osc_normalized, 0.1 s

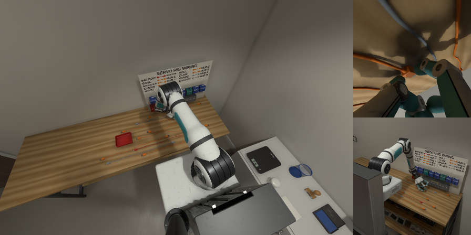R 629 -71 21, -1 -66 -75, -1 -75 66, 39, tips 0 28 100, 17 -6 147, 16 22 108, -16 22 108, -18 -6 147. Camera 12 164 949, 53 -19 -83, -33 -95 0

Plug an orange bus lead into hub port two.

[0.000, 0.002, -0.011, 0.000, 0.000, 0.000, 0.51, 0.000, 0.000, 0.000, 0.000, 0.000, 0.000, 0.000, 0.000, 0.000, 0.000, 0.000, 0.000, 0.000, 0.000, 0.000]
